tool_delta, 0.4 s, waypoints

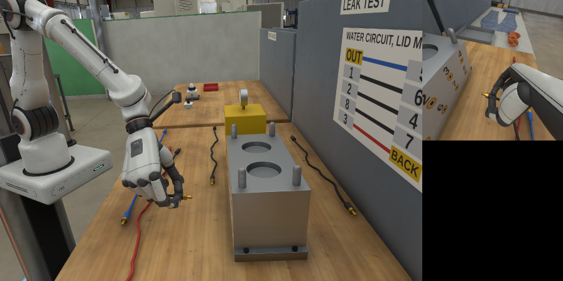R -103 401 593, 43 90 8, -14 15 -98, 0, tips 24 50 154, 26 80 157, 9 64 88, -15 61 79, -32 59 72. Base. Camera 464, -2 38 92, 100 6 0

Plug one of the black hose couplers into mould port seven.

R538509549506501485499t504519491i504481488m500500500r500500500l501500499 B500500500
